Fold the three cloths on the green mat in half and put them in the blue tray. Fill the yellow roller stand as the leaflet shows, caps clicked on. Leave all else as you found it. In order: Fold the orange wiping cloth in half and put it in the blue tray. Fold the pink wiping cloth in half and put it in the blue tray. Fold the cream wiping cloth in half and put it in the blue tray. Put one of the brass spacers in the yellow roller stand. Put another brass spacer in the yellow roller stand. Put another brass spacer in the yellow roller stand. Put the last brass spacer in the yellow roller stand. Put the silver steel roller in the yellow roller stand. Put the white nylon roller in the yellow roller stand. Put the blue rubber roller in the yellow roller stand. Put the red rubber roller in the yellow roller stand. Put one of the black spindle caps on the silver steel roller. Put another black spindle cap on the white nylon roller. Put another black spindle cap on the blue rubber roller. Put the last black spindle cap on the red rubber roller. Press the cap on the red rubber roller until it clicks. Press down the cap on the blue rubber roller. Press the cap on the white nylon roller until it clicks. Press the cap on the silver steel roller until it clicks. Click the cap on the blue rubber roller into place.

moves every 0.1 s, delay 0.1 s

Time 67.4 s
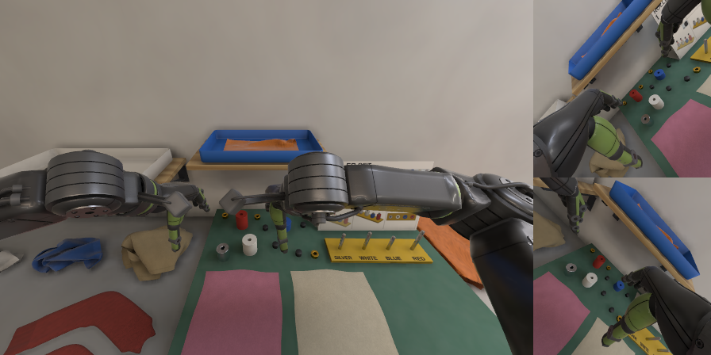C531 R506580323500600508479492598096t515489623i522603625m504605626r487606622l473601604e586551304 L458581323501600508474508404096t515511623i521400626m504395625r487394621l472397603e378551274 E500532

R497540487498500500500t500499500i500502499m500501500r500501500e496525503 L497540488498500500500t500501500i500494498m500499500
R497539489 L497540489
R498538491499500500500 L498538492499500500500
R498540491 L499540492498501501500
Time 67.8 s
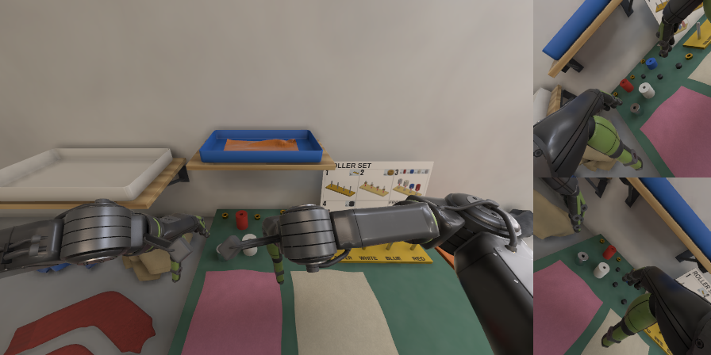C531 R505598319500600506480495598096t515488623i522605624m504606626r487607622l472604602e585562305 L457599318501600506473506404096t515512623i521397625m504394625r487393621l472396602e376558270 E500532

R498539491499500500500 L500539493
R499538492499500500500 L500539493499500500500
R499539493499500500500 L499540493
R499540493499500500500 L499540494499500500500
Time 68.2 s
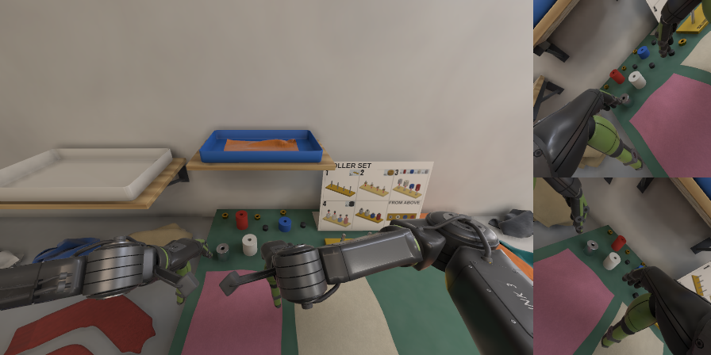C531 R504615315500600504480496598096t515488623i522605624m504606626r487607622l472604602e584572304 L456616315500600503473503404096t515512623i521396625m504394625r487393621l472396602e375566268 E500532

R499540494499500500500 L500540495e502513500
R500540495499500501500 L501540496
R500538496 L501539497
R500531498 L501532497499500500500
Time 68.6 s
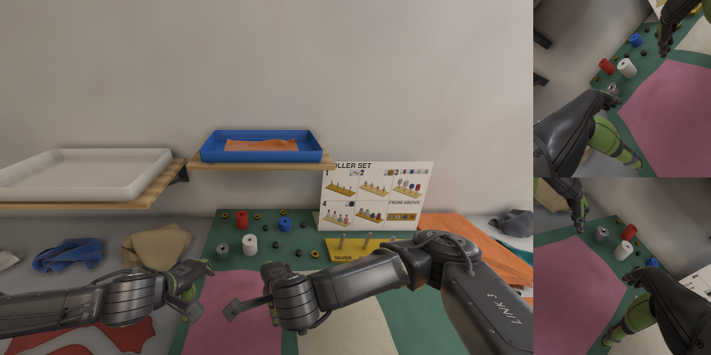C531 R503633313500600502480498598096t515488623i522605624m504606626r487607622l472604602e584582302 L456633313500600503473503404096t515512623i521396625m504394625r487393621l472396602e377573268 E500532

R500521499500500500500 L501522498
R501511499 L500511499
hold
hold
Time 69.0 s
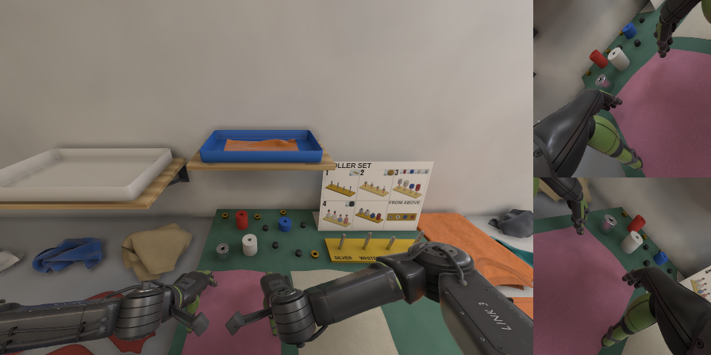C531 R503640313500600502480498598096t515488623i522605624m504606626r487607622l472604602e584585301 L456641313500600502473502404096t515512623i521396625m504394625r487393621l472396602e377575268 E500532

hold
hold
L500500500
R501500500 L500500501
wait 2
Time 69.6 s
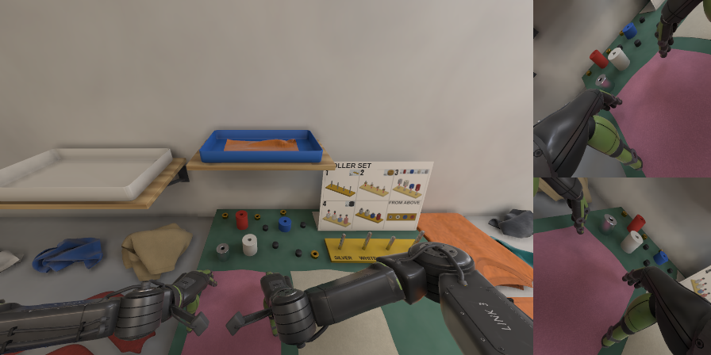C531 R503640313500600502480498598096t515488623i522605624m504606626r487607622l472604602e584584301 L456641313500600502473502404096t515512623i521396625m504394625r487393621l472396602e377575269 E500532

hold
R501505498 L501505497
R501509496 L502509495
R501512495 L502512494
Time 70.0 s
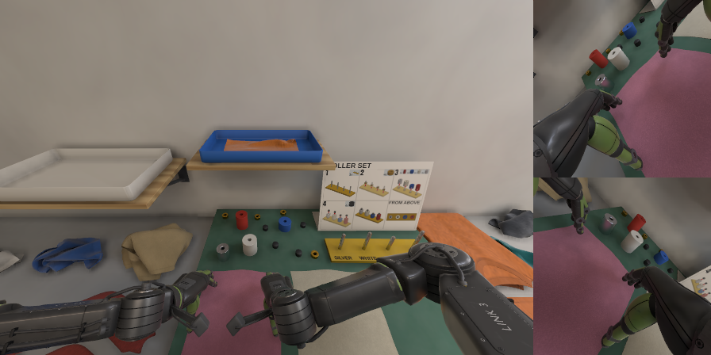C531 R503642313500600502480498598096t515488623i522605624m504606626r487607622l472604602e584585301 L456643312500600502473502404096t515512623i521396625m504394625r487393621l472396602e378576269 E500532

R501512496 L502512495
R501511497 L501511496
R501510498 L500509498
R501508499 L500508499
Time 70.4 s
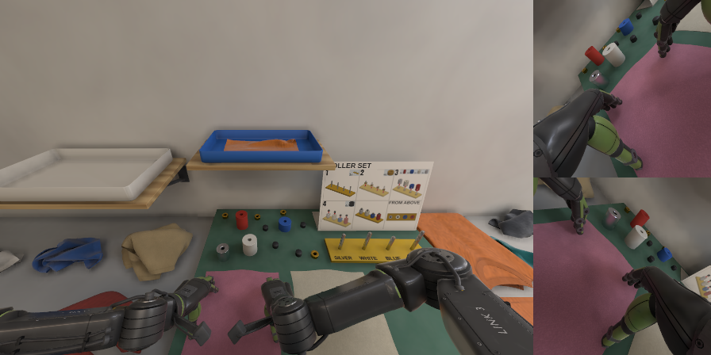C531 R504647312500600502480498598096t515488623i522605624m504606626r487607622l472604602e584588300 L456647311500600502473502404096t515512623i521396625m504394625r487393621l472396602e378579268 E500532

R501507499 L501507499
hold
R500503500 L500502499
R500502500
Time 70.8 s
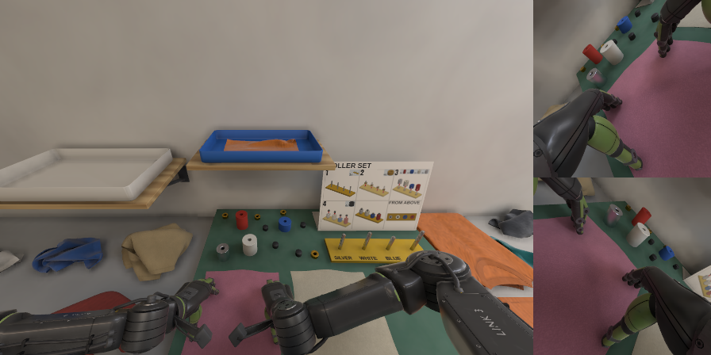C531 R504648312500600502480498598096t515488623i522605624m504605625r487607622l472604602e584589299 L456649311500600502473502404096t515512623i521396625m504394625r487393621l472396602e378580269 E500532

hold
Rm501501500
hold
Rt500502501i499496502r500495500l500497502 Lt500498501i500499500r500505500l500503502
Rt500509502i499492502m500498500r500491500l500494503 Lt500490502i500504501m500503500r500507500l500505503
Rt500517504i499488503m500496501 Lt500482504i500509502m500505501
Rt500524505i500487502m500493501r500495500l500497502 Lt501471504i500515503m500509501r500505500l500504502
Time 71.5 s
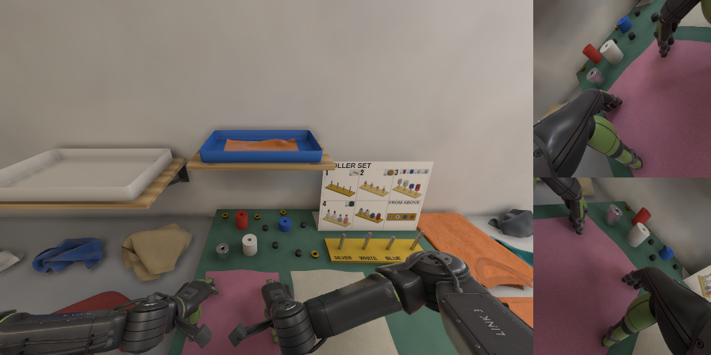C531 R504648312500600502480498598096t515490624i521600626m504605625r487600622l472599605e584589299 L456649311500600501473501404096t515509624i521399626m504396625r487399621l472400604e378580269 E500532

Rt500515503i500492501m500495500 L501502501t501479503i500509502
Rt501507502i500498500m500498500 Lt501490501i500502500m500502500r500503500l500502501
Rt501502500i500502499r500499500l500499501 L500503502t501497500i500497499r500502500
Rt501501500i500503499r500498500 Lt501499500
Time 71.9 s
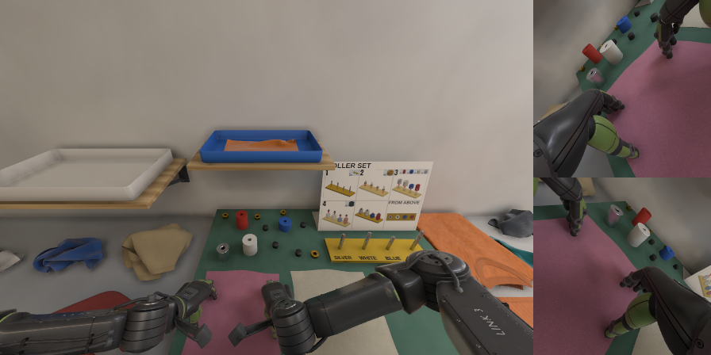C531 R504648312500600502479498598082t514499626i521591627m504600626r487597622l473596606e584589300 L457649311500600501473501404078t514498626i521408627m504403626r488403621l472403606e378580269 E500532

Lt501500500i500496499m500499499r500499500
Rt501505501i500499500m500499500l500499501 Lt501506499i500494499m500499499r500499500
R501503500t501510501i500496500m500498499r500499500 Lt501501500i500498500m500500499r500502500l500502501
Rm500498500 Lt501495500i500502500m500502500
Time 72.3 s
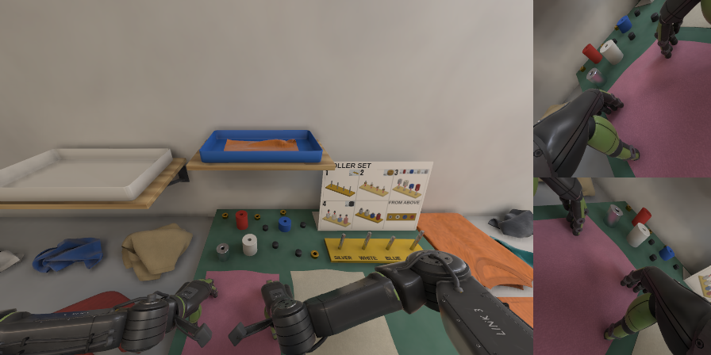C531 R503648312500600502479498598084t514497625i521593626m504599626r487595622l472596607e584589300 L456649312500600501473501404084t515501626i521402626m504401625r488403621l472403606e378580269 E500532

Rr500498500 Lt501493501i500505501
Rt501514501i500495500m500497500r500498500l499500500 Lt501485501i500507501m500504501
Rt501512501i500496500r500498500 Lt501480500i500509500m500505500r500501500
Rt501519500i500493500m500494500r500498500l500499500 Lt502470499i499513500m500507500
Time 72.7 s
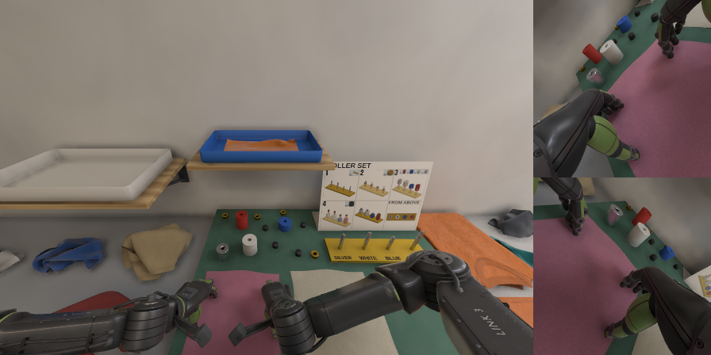C531 R504648312500600501479499598076t514501626i521588626m504597625r487593622l472592608e584589300 L456649311500600501473501404077t514499626i521409627m504405626r488406621l472405607e378580269 E500532

Rt502520500i500494500m500495500r500498500 Lt502470498i499511500m500507500r500502500l500502501
Rt502523499i500492500m500494500r500497500l500499500 Lt503473496i500509499m500507499r500505500l500504502
Rt502516499m500495500r500495500l499499500 Lt501516498i501488498m500496500r500499500l500499500
Rt501511498i500497499m500496500r500494500l499498500 Lt501527498i501487498m500496500r500500501l500499500
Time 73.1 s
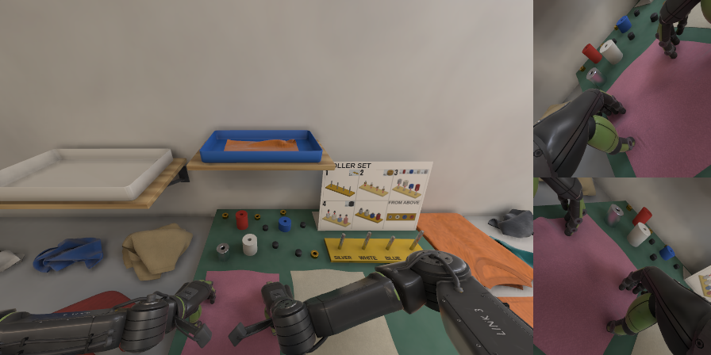C531 R504648312500600501479499598060t514510626i521580626m504591625r487590622l473587610e584588300 L456649311500600501473501404041t515474624i520422626m504413625r488409621l472408608e378580269 E500532

R501504502t501507499m500496500r500492500l499497499 Lt500532498i500488499r500499500
Rt501506499i500498499m500495500r500491500l499495499 L500504498t501524497i500497500
Rt501505499m500495500r500493500l500495499 Lt501515497
Rt500503500l500497499 Lt500504500i500501500r500504500l500503501
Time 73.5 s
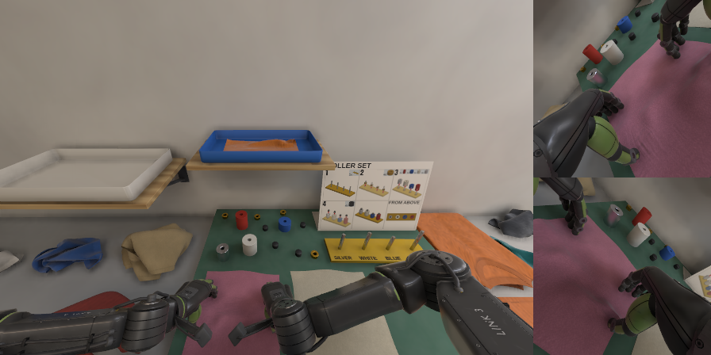C531 R504648312500600501479499598055t515512625i521577625m504586625r487580622l472581610e584588299 L456649312500600502473502404082t515506623i521408625m504408625r488408621l472406608e378580269 E500532

Rr500497500l500498500 Lt500488502i500504500m500502500r500506500l500505502
Rt500503500 Lt500476503i500508500m500505500
Rl500499500 Lt501466501i500513500m500508500
Rt501500500i500503501m499500500r500503500l500503500 Lt502457496i500517499m500510499r500501500l501502500
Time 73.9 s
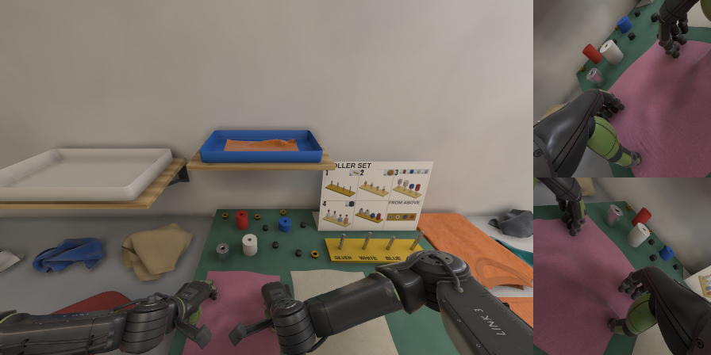C531 R504648312500600502479498598053t515512625i521577625m504584625r487576622l472578610e584589300 L457649311500600501473501404074t515502624i521414625m504411625r488414621l472411609e378580269 E500532

Rt500495500i500509501m500503500r500509500l501506500 L500503503t502466496i500511499m500508499r500504500l500504500
Rt500492500i500511500m500505500r500513500l500512499 Lt500507499i500488500m500495500r500496500l500501500
Rt500492500i500509500m500506500r500510500l500508499 Lt499528502m500492501l500497499
Rt500491500l500504500 Lt499532501i500480500m500491501
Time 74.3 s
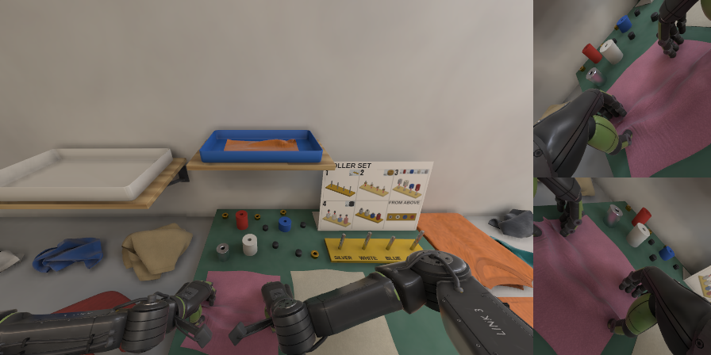C531 R504648312500600502480498598062t515510625i521587626m504587625r487587622l473588609e584588299 L457649312500600502473502404045t516478623i521420625m504415625r488413622l472414610e378580269 E500532

Rt500491500 Lt499527499i500494500
Rt500490500l500501500 Lt500523497i500499500m500499500
Rt500490499m500499500l500502499 Lt500518497i500502500
R500500499t500490499 L501500499t501511498m500501500
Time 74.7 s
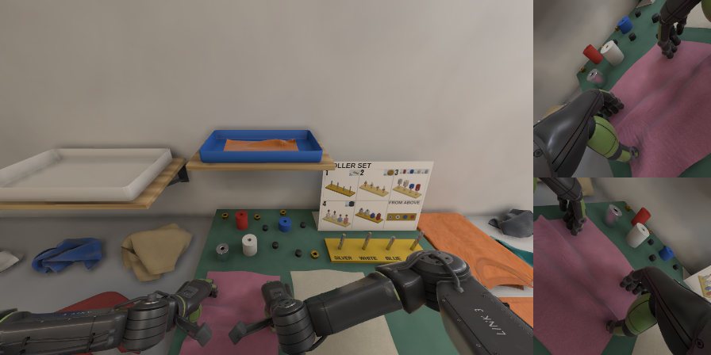C531 R504648312500600502480498598068t515507625i521590626m504590625r487590622l472590609e584588299 L457649312500600502473502404078t515503624i521409625m504410625r488410621l473411609e378580268 E500532

L501499500t501504499
Rt500498500 Lt500493501
Rt500504500 Lt500487502
R501501499t500505500 Lt500488502
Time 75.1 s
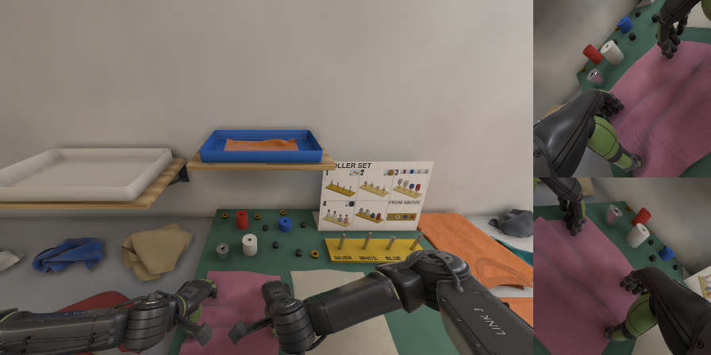C531 R503648312500600502480498598075t515499624i521590626m504589625r487590622l473588609e584588299 L457649312500600502473502404080t515506623i521410625m504411625r488410621l473411609e379580269 E500532

Rt500509501i500497500m500497500r500495500l499499500
Rt500518500i500491500m500494499r500494500l499497500 Lt500495501i500504501m500502500r500507500l500504501
Rt501524498i500487499m500492499r500494500l499498499 Lt500486500i500509500m500504499
Rt500497499i500502499m500502500r500503500l499504499 Lt501478499i500512500m500506499
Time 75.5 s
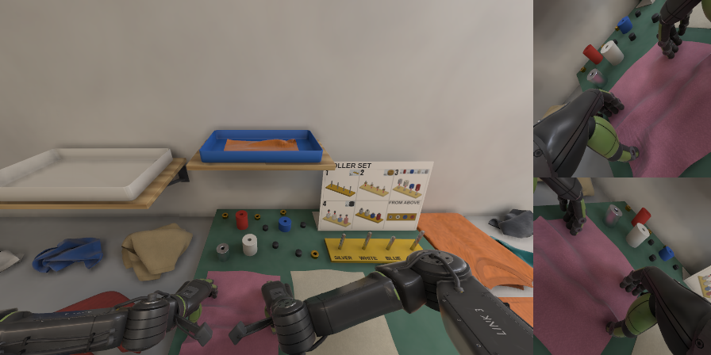C531 R504648312500600502480498598057t515512625i521583626m504585625r487585622l473583611e584588299 L457649312500600502473502404069t515496625i521413626m504412625r488414621l473413609e379580269 E500532

R500501500t500487500i500507500l500507498 Lt501480499i500510500m500506500r500503500l500503500
Rt499485500l500503499 Lt500509500i500493500m500497501r500495500l500495499
Rt500495500l500502499 Lt499519500r500494500
Rt500499500 Lt499521499
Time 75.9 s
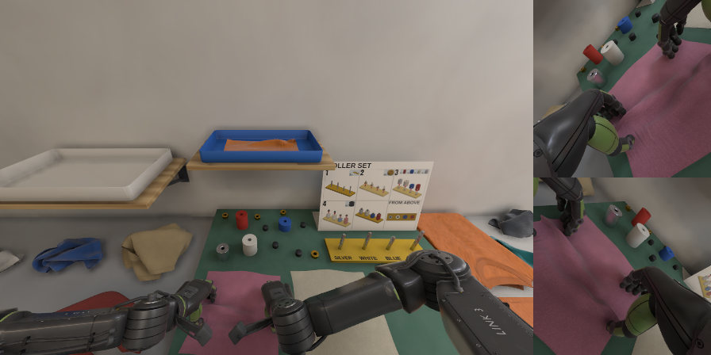C531 R504648312500600502480498598067t515506624i521588626m504588625r487588622l473589609e584588299 L457649312500600502473502404054t515485625i521417626m504414625r488414622l472412609e379580269 E500532

Rl501500500 Lt499514499i500497500
Rl501499501 Lt500504500
Lt500496500
Rt500503500i500499500m500498500r500498500l500499500 Lt500494501
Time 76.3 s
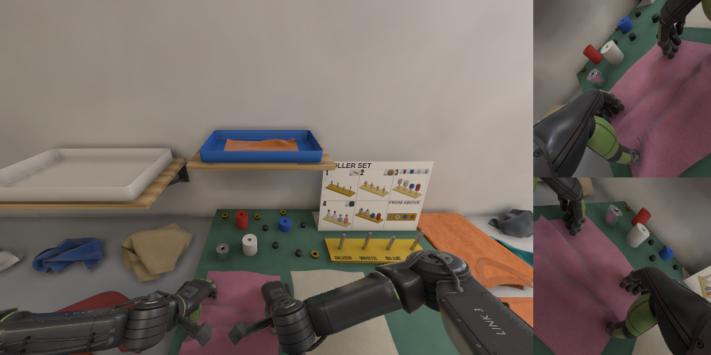C531 R504648312500600502480498598067t515505624i521588626m504588625r487588622l473589609e584588299 L457649312500600502473502404074t515501624i521412626m504412625r488411621l472410609e379580269 E500532

Rt500505500i500496500m500495500r500495500l499496500 Lt500495500
Rr500496500 Lt500497500
Rt500503500i500499500m500499500r500495500l500496500 Lt500497500
Rt501519498i500491499m500496499r500495500l500496500
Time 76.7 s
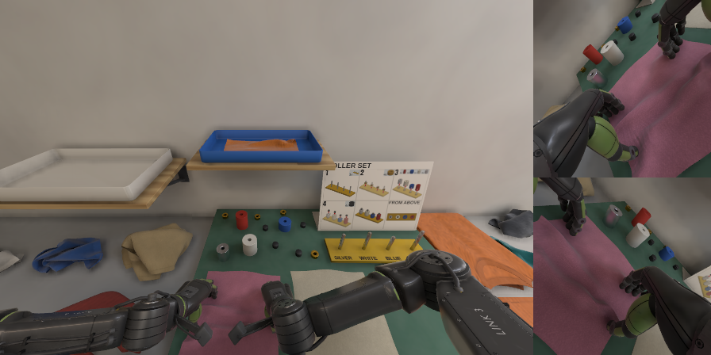C531 R504648312500600502480498598060t515509624i521584626m504584625r487584622l472585609e584588299 L457649312500600502473502404068t515495624i521412626m504412625r488411621l472410609e379580269 E500532

Rt500501500i500499500m500499500r501500500l500499500
Rr500502500l500503500
Rm500502501
Rt500495500 Lt501499500
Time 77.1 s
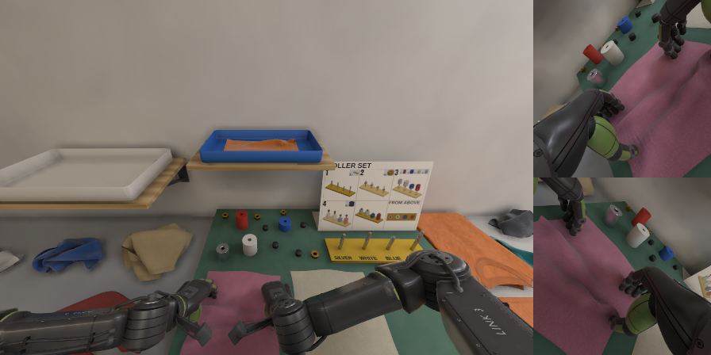C531 R504648312500600502480498598055t515513624i521583626m504582625r488583622l472585609e584588299 L457649312500600502473502404068t515495624i521412626m504412625r488411621l472410609e379580269 E500532

hold
hold
hold
Rt500500501
hold
Rt500501500
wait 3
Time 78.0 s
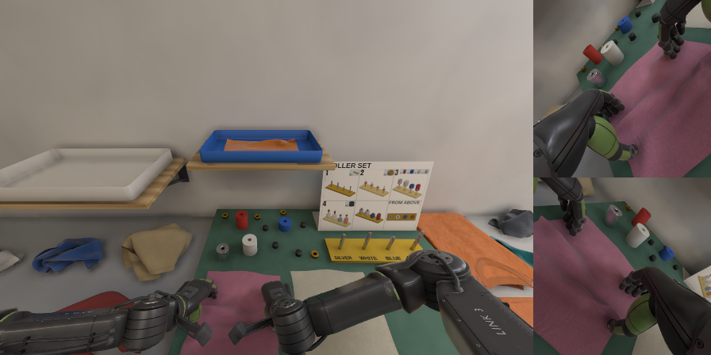C531 R504648312500600502480498598058t515510624i521583626m504583626r487583622l473586609e584588299 L457649312500600502473502404068t515495624i521412626m504412625r488411621l472410609e379580269 E500532

hold
hold
hold
hold
hold
hold
hold
hold
Lt499500500
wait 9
Lt501500500
hold
Rt499500500
hold
hold
hold
hold
hold
hold
hold
Rt500499500
Rt501500500
Rt501500500
Rt500500499
Rt500502500i500498500m500498500r500498500l500498500
Rt500504500r500494500l500494500
Rt500502501i500499500r500498500l500496500 Lt499500500
Rt500505500i500498500m500498500r500496500l500496500
Rt500510499i500495499m500497499r500497500l500497500
Rt500499500i500499500m500500499r500502500l500503500
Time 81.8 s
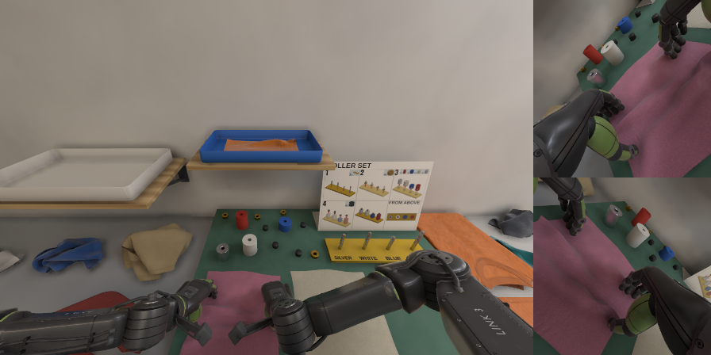C531 R504648312500600502480498598052t515514624i521581626m504581626r487578622l473580609e584588299 L457649312500600502473502404068t515495624i521412626m504412625r488411621l472410609e379580269 E500532

Ri500502500m500501500
Rt500495500
Rt500497500
Lt500500501
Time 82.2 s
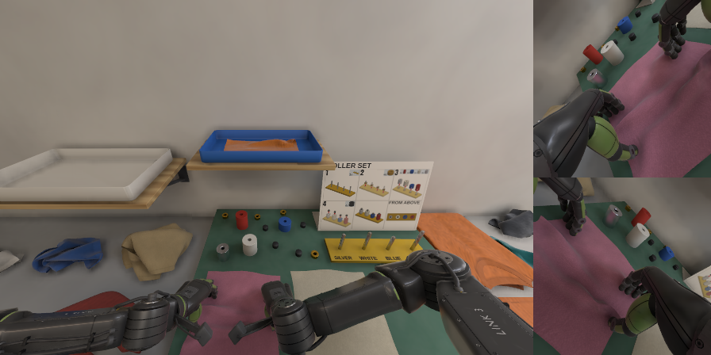C531 R504648312500600502480498598053t515513624i521581625m504581625r487581622l472583609e584588299 L457649312500600502473502404068t515495624i521412626m504412625r488411621l472410609e379580269 E500532

hold
hold
Rt500499500
Lt500500499
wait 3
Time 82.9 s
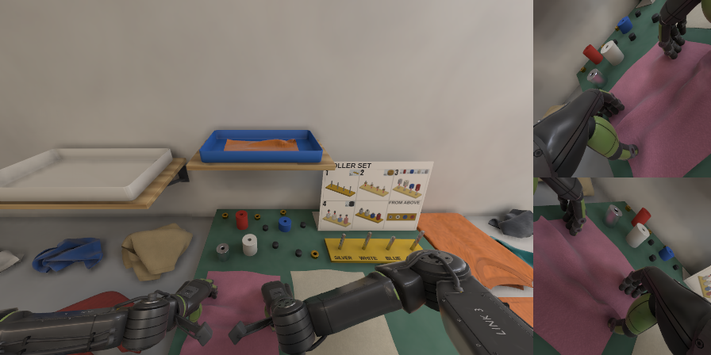C531 R504648312500600502480498598054t515512624i521581625m504581625r487581622l472584609e584588299 L457649312500600502473502404068t515494624i521412626m504412625r488411621l472410609e379580269 E500532

hold
hold
hold
hold
hold
Lt501500500
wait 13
Lt499500500
hold
hold
hold
hold
hold
hold
hold
Lt500499500
hold
hold
hold
hold
hold
Rt500502500i500498500m500498500r500498500l500498500
Rt500505500m500499500r500495500l500494500
R501502499t500501500i500499500m500499500r500498500l500498500 Lt501500501
Rt500506500i500497500m500498500r500496500l500496500 L500501500
Rt500501500i500499500m500499500r500502500l500502500
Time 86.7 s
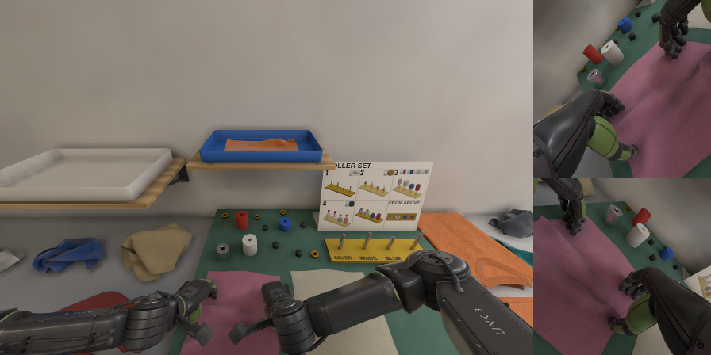C531 R504648312500600502480498598050t515515624i521579625m504580625r487577622l472579609e584588299 L457649312500600502473502404068t515495625i521412626m504412625r488411621l472410609e379580269 E500532

hold
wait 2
Lt500500499
hold
hold
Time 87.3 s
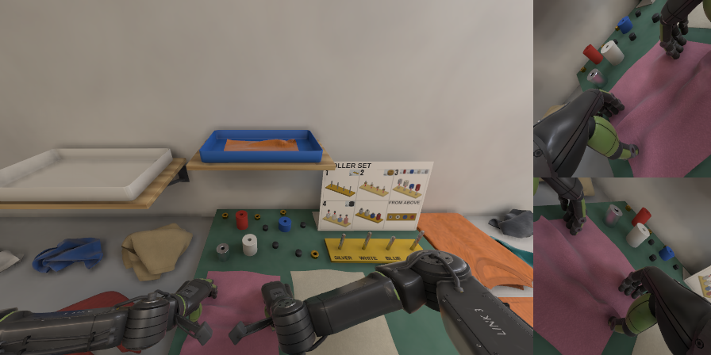C531 R504648312500600502480498598049t515515624i521579625m504579625r487580622l472581609e584588299 L457649312500600502473502404068t516495625i521412626m504412625r488411621l472410609e379580269 E500532

L501501499
Lt499499500
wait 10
Lt500499500
hold
hold
hold
hold
hold
hold
hold
hold
Lt501499501
hold
hold
hold
hold
Rt499501500
hold
hold
Lt500500499
hold
hold
hold
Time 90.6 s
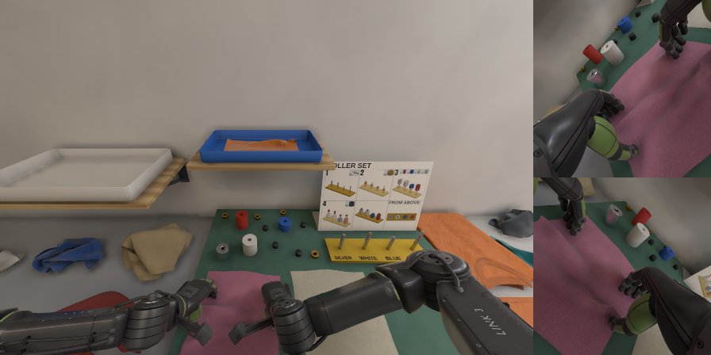C531 R504648312500600502480498598049t515515624i521579625m504579625r487580622l472581609e584588299 L457649312500600502473502404068t515495624i521412626m504412625r488411621l472410609e379580269 E500532

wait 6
Rt500503500i500498500m500498500r500498500l500498500
Rt500505500m500499500r500494500l500494500 Lt500499501
Rt500501500m500499500r500497500l500499500
R500502500t500506500i500497500m500499500r500495500l500496500
Rt500501500i501500500r500500499l500501500
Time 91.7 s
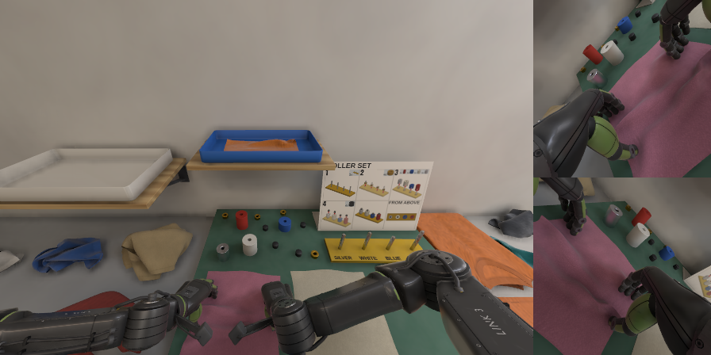C531 R503648312500600502480498598046t515515625i521576625m504577625r487574622l472577609e584588300 L457649312500600502473502404068t515494625i521412626m504412625r488411621l472410609e379580269 E500532

Rt500502500r500502500l500502500
Ri500501500
Rt501503500
Rr500501500
R501502500
Rt501504499 Lt501500499
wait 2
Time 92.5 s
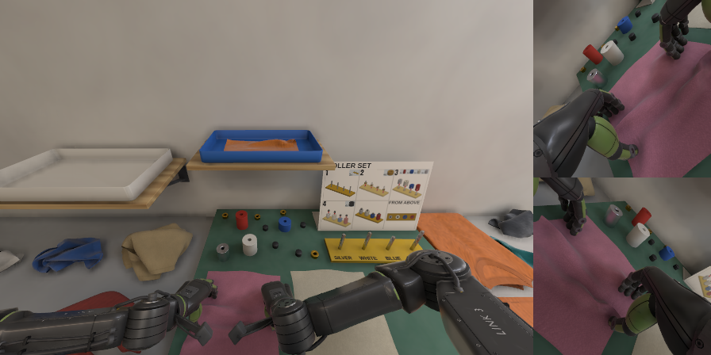C531 R504648312500600502480498598046t515516624i521577625m504577625r487577622l472579609e584588299 L457649312500600502473502404068t515495624i521412626m504412625r488411621l472410609e379580269 E500532

Rt500504500
hold
hold
hold
hold
hold
hold
Lt500500501
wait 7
Rt500504500
hold
hold
Lt501500499
hold
hold
hold
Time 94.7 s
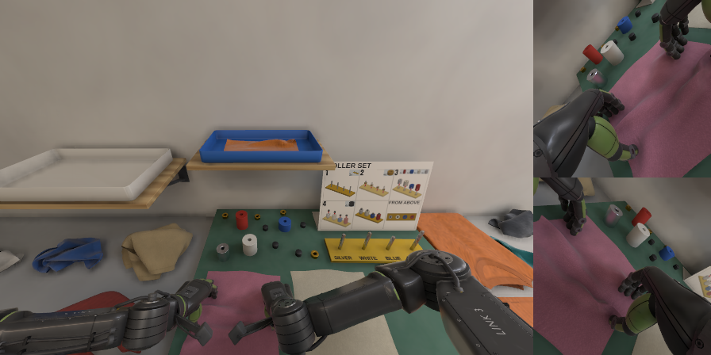C531 R504648312500600502480498598045t515517624i521577625m504577625r487577622l472579609e584588299 L457649312500600502473502404068t515495624i521412626m504412625r488411621l472410609e379580269 E500532

hold
hold
hold
hold
Lt500500501
hold
hold
hold
Rt500503500
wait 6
Rt500505500i500498500m500498500r500498500l500498500
Rt500506499m500499500r500494500l500494500 L500502500
Rt500502500m500499500r500497500l500498500 Lt500500499
Rt500505499i500498500m500499500r500495500l500495500
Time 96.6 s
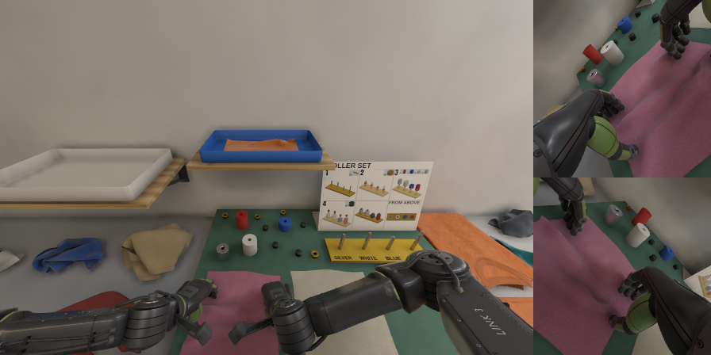C531 R503648312500600502480498598042t515518624i521575625m504576625r487573622l472575609e584588300 L457649312500600502473502404068t515495625i521412626m504412625r488411621l472410609e379580269 E500532

Rt501509499i500496500m500498500
Rt501510499
Rt500508499r500498500l500498500
Rt500504500m500498500r500498500l500497500
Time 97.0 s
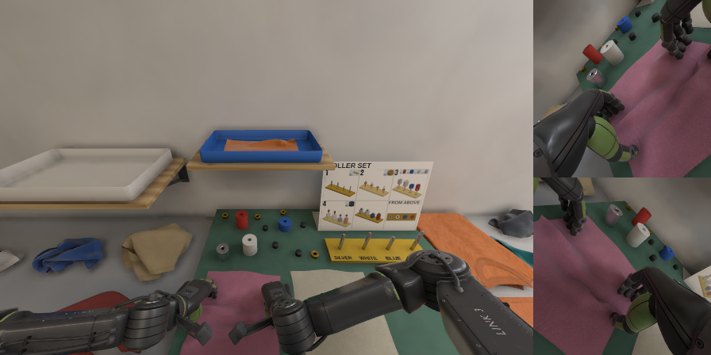C531 R504648312500600502480498598034t515524624i521571625m504574625r487570622l472572609e584588300 L457649312500600502473502404068t515495624i521412626m504412625r488411621l472410609e379580269 E500532

Ri500499500r500497500
Rt500501500m500498500 Lt500499501
Rm500498500r500498500l501498500
hold
Rr500499500
hold
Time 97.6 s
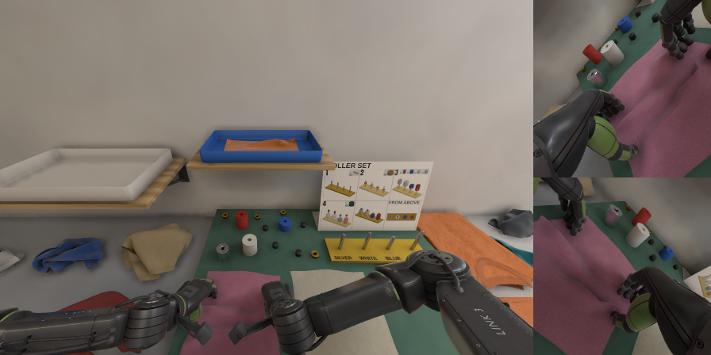C531 R504648312500600502480498598032t515524624i521570625m504571625r487566622l473568609e584588300 L457649312500600501473501404068t515495624i521412626m504412625r488411621l472410609e379580269 E500532

hold
Lt499499500
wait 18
Lt499498499
hold
hold
hold
hold
hold
Lt499498501
hold
hold
hold
hold
hold
hold
hold
hold
hold
hold
Rt499500500r500501500l500501500
Rt500499500i500501500m500501500r500504500l500504500
R500503500t500498500i500502500m500502500r500506500l500506500
Rt500498500r500506500l500506500 Lt499499500
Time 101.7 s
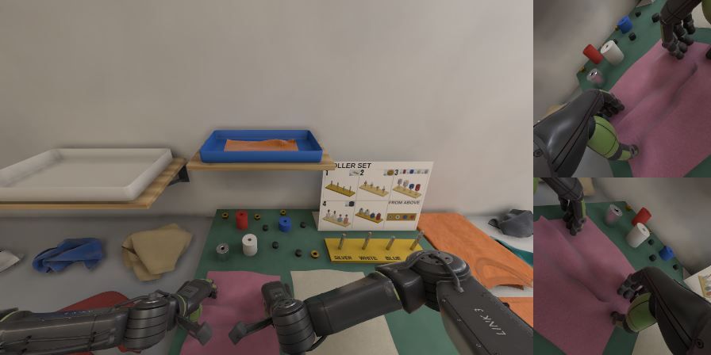C531 R504648312500600502480498598033t515523624i521571625m504571625r487568622l473570609e584588300 L457649312500600501473501404068t515495624i521412626m504412625r488411621l472410609e379580269 E500532

Rt500498500
Rt500497501
L500502499
Ri500501500
hold
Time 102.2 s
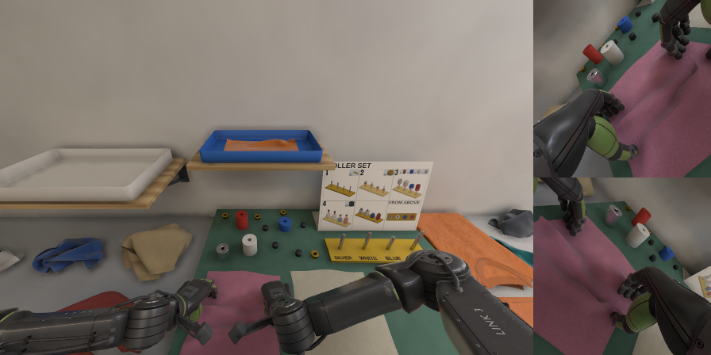C531 R503648313500600502480498598035t515522624i521573625m504573625r487573622l473575609e584588300 L457649312500600502473501404068t515494624i521412626m504412625r488411621l472410609e379580269 E500532

hold
Rt500497500
hold
Rt500496500
Rt500496501 Lt500499500
hold
hold
R501503498
hold
hold
hold
hold
Rt499495500
hold
hold
Rt499495501
Lt499500500
hold
hold
hold
hold
Rt499494501
hold
hold
Rt499494500
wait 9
Rt499494501
hold
hold
hold
hold
hold
Rt499497500i500498500m500498500r500498500l500499500
Rt500503500m500499500r500494500l500494500
Rt500501500i500499500r500498500l500498500
